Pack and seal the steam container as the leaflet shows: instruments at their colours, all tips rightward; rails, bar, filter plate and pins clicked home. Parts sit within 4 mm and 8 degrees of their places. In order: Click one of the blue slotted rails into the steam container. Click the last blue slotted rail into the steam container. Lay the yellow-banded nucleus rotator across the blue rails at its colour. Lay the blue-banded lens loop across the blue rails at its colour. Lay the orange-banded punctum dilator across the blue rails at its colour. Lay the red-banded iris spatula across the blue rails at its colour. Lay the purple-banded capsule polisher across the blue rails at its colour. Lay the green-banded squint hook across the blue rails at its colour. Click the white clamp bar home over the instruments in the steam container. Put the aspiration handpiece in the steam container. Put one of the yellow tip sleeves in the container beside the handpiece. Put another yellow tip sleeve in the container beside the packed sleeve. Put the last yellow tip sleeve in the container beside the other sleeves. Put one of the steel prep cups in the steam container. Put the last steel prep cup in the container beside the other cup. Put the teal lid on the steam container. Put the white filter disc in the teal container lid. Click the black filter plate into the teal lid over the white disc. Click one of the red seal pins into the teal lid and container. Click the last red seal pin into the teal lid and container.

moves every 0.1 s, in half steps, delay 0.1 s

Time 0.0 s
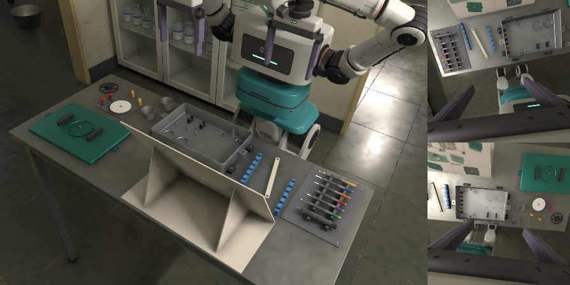C541 R482637516500600500419500559128e478589589 L564642498500600500419500559128e635595480

hold
B501500495
B505500482
B510500466
R496502501 B515499451
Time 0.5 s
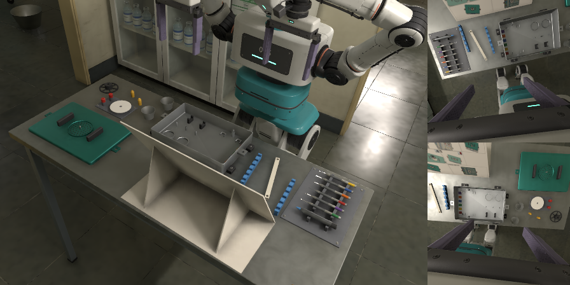C541 R480637519500600500421500562128e478589590 L561642498500600500421500562128e632595478

B518499441
L496500501 B519499436
B518499436
B517499441
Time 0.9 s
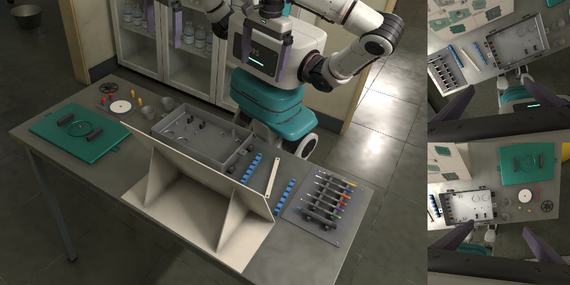C541 R466637532500600500434500575128e477589602 L542642496500600500434500575128e610595464

B514499451
L502500499 B510500465
B505500482
hold
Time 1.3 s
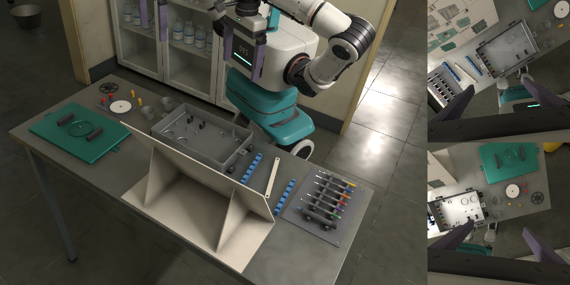C541 R457637543500600500445500583128e479589612 L528642497500600500445500583128e589595456

R501498498
L502500499
hold
hold
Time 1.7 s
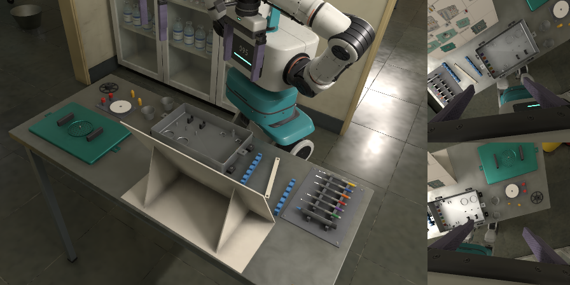C541 R457637542500600500445500583128e479589612 L528642497500600500445500583128e588595455

R498502501500500500460 L501502498500500500460
R495514504500500500460e486510508 L505512490500496500460
R486532510500502500460e472522517 L510528476500490500460
R475558516500504500500e458536527 L517550458500482500500
R466580520500504500460e451544533 L523566445500476500500
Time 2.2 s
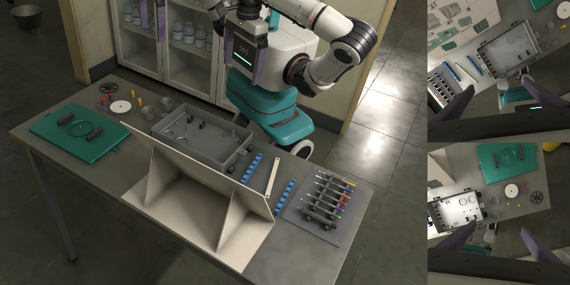C541 R456640544500600500445500584107e476592614 L530645494500600500442500581128e590597453

R463588523500504500460e460542535 L527574438500474500460
R462590526500504500469e470536534 L529576435500474500460
R462590528500504500500e465546531 L529576435500474500465
R462592526500506500500e461554530 L527576438499476498500
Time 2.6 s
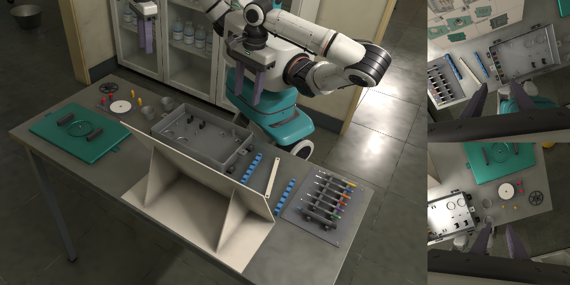C541 R448659549500600500448500585038e467601621 L535661481500600501427499569049e600608444

R460592527e468550526 L526580440498478499500
R462590526500504500500e470552526 L523584445498478499500
R464590525500504500500e469556524 L520590454498480501500e528576475
R462592526500504500500e475554522 L514594464498482501500e523574479
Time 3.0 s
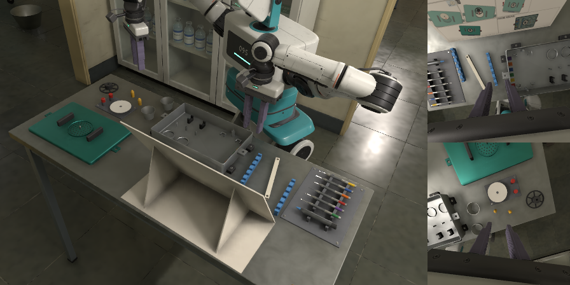C541 R440680555500600500451500587038e459612627 L541679468500600501416500554034e609622438

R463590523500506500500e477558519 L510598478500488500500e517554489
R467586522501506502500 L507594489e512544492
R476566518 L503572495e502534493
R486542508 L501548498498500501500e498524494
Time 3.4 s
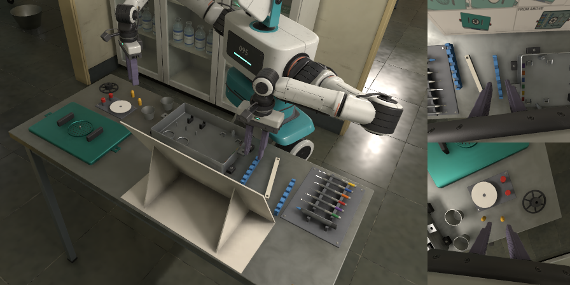C541 R432700560500600500454500589038e454624631 L543701462500600501412500547034e613636435

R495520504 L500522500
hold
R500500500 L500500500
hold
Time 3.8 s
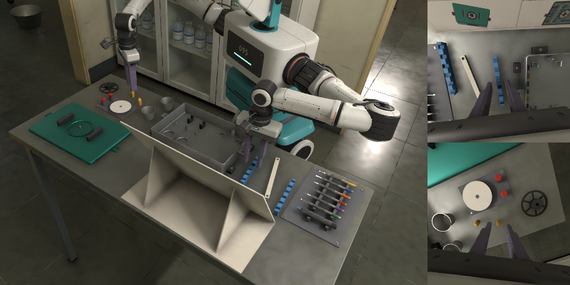C541 R430706562500600500455500589038e454627632 L543707462500600500412500547034e613639434

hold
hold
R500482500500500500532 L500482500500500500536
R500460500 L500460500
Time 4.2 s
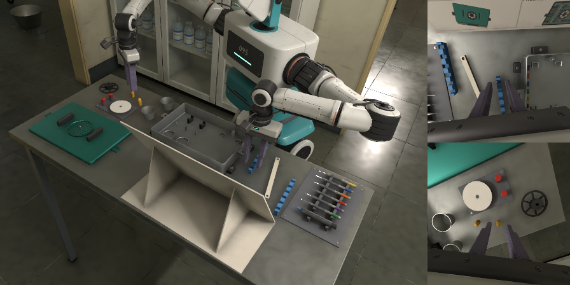C541 R430706561500600500455500589038e454627632 L543707462500600500412500547034e613639434

R500432500 L500434500
R500416500 L500416500
R500428500 L500428500
R500452500 L500452500
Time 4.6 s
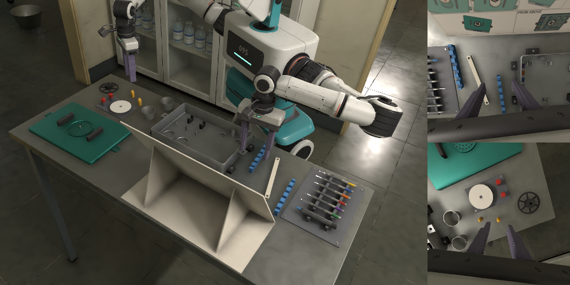C541 R430692561500600500455500589055e455623632 L543694462499600500412500547070e613636435

R500478500 L500476500
R500494500
hold
hold
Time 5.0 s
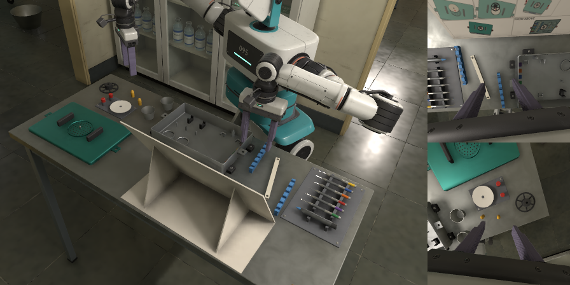C541 R430685561500600500455500589070e456621632 L543687462500600500412500547070e612633435

L495506510500502500464
L488514522500508500500e484482501
L477526542500514500500e466470500
L469536557500518500500e447466497
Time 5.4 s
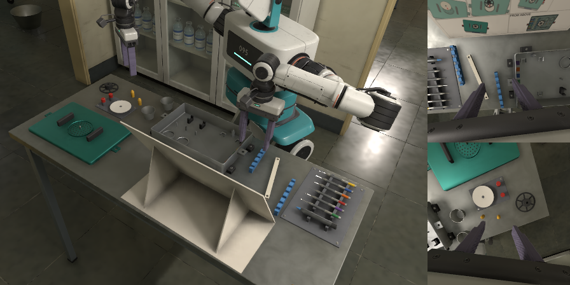C541 R430686561500600500455500589070e456621632 L541689465500600500414500550059e610632435

L465540565500520500500e434466497
L466538562502520501500e432470502
L474530547502514501500
L484520530501508502500
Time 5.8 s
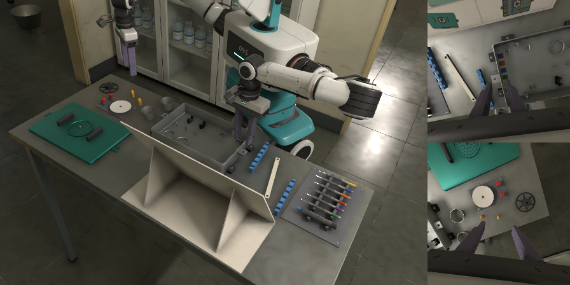C541 R430686561500600500455500589070e456621632 L534698479501600500422501562034e596624435

L492508515501504502500
hold
hold
hold
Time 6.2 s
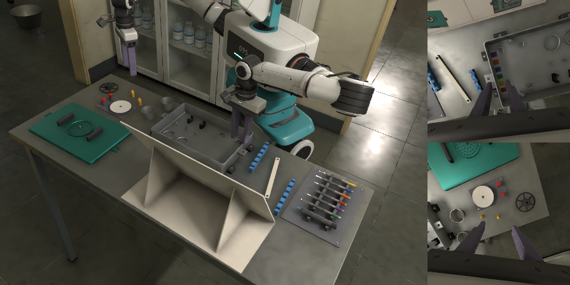C541 R430686561500600500455500589070e456621632 L533699482500600500423500564034e591622435

B500500505
B500500519
B500500537
R501498496 B500500551
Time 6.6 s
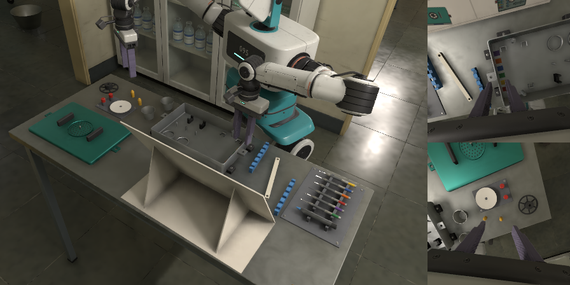C541 R430686556500600500451500587070e454621629 L536699481500600500421500561034e594622436

B500500555
L502500499 B500500550
B500500538
B500500520
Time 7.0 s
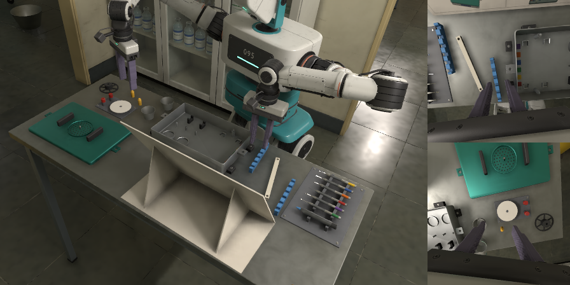C541 R433685535500600500438500579070e445621610 L550699477500600500412500548034e614622442

R499502502 L498500501
hold
L498500501
hold
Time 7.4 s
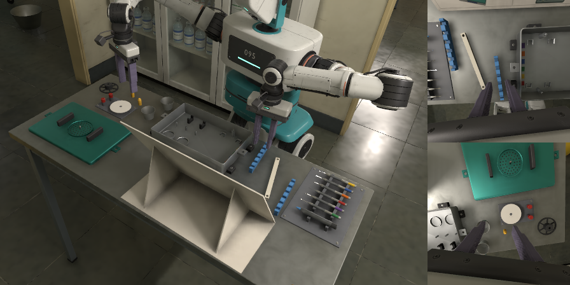C541 R433686532500600500437500577070e444621606 L551699477500600500411500546034e618622444

hold
hold
L500514500
L500530500
L498536501
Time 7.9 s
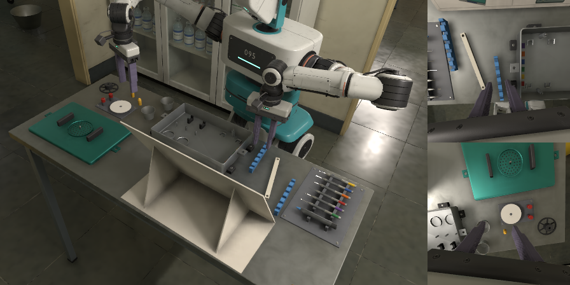C541 R434686532500600500437500577070e444621607 L551701476500600500411500546034e618623443

L498532501
L500520500500502500500
hold
hold
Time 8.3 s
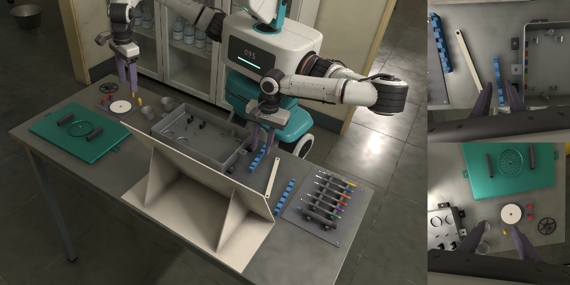C541 R434686532500600500437500577070e444621607 L551707477500600500412500547034e616625442

hold
L500516500
L501532502
L501538502
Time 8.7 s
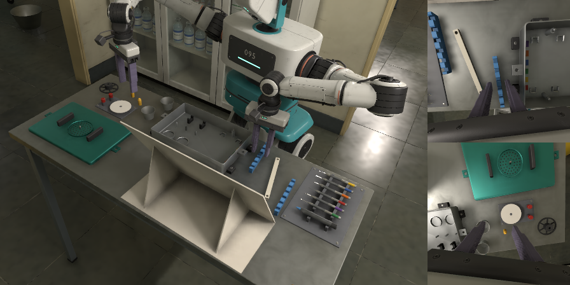C541 R434686532500600500437500577070e444621607 L551710477500600500412500547034e616626442

L498534501500498500466e490506495
L500520500e493500498
L499508498
hold
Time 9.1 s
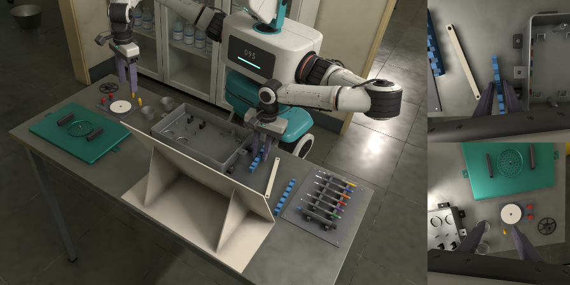C541 R434686532500600500437500577070e444621607 L551716477501600500411500546015e613627441

hold
hold
L500502500
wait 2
L500484500
L498462501
